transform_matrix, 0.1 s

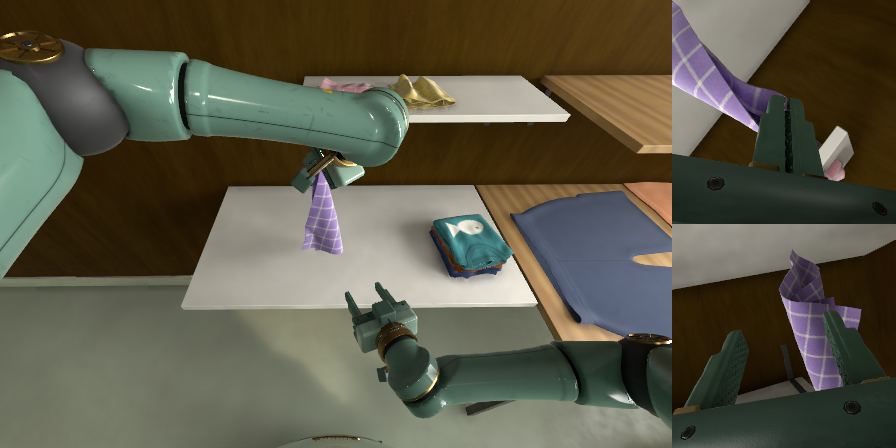R 399 -61 911, 88 30 -37, -33 95 0, 60. L 547 48 1146, 61 43 -66, 49 45 75, 2. Base. Head 0 48. Camera 123 0 1443, 67 0 -74, 0 -100 0
right matrix: -0.355 -0.327 0.876 0.399 -0.120 0.945 0.304 -0.061 -0.927 0.003 -0.375 0.911; gripper: 0.060
left matrix: -0.620 0.495 0.609 0.547 0.782 0.447 0.434 0.048 -0.058 0.745 -0.665 1.146; gripper: 0.002
base: 0.000 0.000 0.000
head: 0.002 0.836

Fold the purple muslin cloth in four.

right matrix: -0.367 -0.294 0.883 0.398 -0.107 0.956 0.273 -0.052 -0.924 0.006 -0.383 0.910
left matrix: -0.717 0.432 0.547 0.547 0.695 0.508 0.509 0.048 -0.057 0.745 -0.665 1.147; gripper: 0.004
